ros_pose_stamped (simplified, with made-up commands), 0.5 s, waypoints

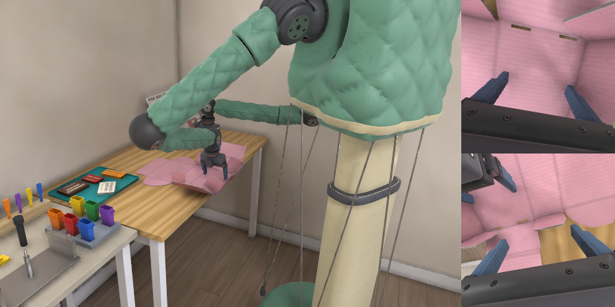R 660 172 111, -6 2 -100, 86 51 -4, 110. L 529 207 25, 13 -22 -97, -86 -51 0, 100. Base. Camera -789 1015 798, 76 -52 -39, -55 -84 3
right_pose: {position: {x: 0.6600, y: 0.1721, z: 0.1109}, orientation: {x: -0.496, y: -0.868, z: 0.005, w: 0.033}}
right_gripper: {position: 0.1099}
left_pose: {position: {x: 0.5286, y: 0.2067, z: 0.0250}, orientation: {x: 0.861, y: -0.493, z: 0.111, w: 0.065}}
left_gripper: {position: 0.1000}
base: {forward: 0.0000, left: 0.0000, turn_left: 0.000}

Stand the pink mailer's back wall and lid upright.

right_pose: {position: {x: 0.6614, y: 0.1766, z: 0.0901}, orientation: {x: -0.495, y: -0.868, z: 0.009, w: 0.038}}
left_pose: {position: {x: 0.5281, y: 0.2064, z: 0.0122}, orientation: {x: 0.860, y: -0.493, z: 0.113, w: 0.065}}
base: {forward: 0.0001, left: 0.0000, turn_left: 0.000}
